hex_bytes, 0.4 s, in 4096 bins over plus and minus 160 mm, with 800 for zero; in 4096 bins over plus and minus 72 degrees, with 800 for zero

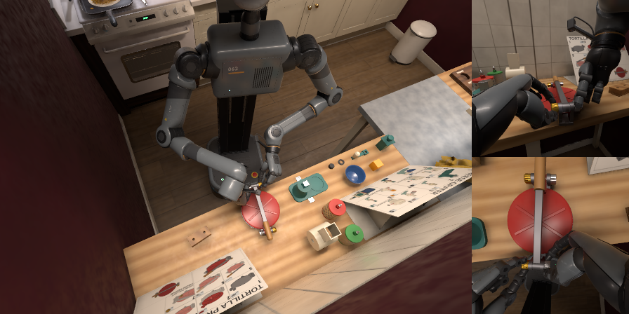R 91 1009 362, 38 56 73, -11 82 -57, 4, tips 15 34 123, 25 64 124, 6 45 63, -14 42 56. L 151 1012 386, -43 73 -53, -45 33 83, 3, tips 16 -35 123, 25 -63 124, 6 -45 64, -14 -43 56. Base. Camera 1070, 3 89 45, 100 -4 0

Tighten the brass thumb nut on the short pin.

7FE8098047D780E7E7F927CD73B84080C89982E8007FD8017FF7FE8018008008007DF7F37EAFFF7D98C683E80A77582F800800800800800800800800800
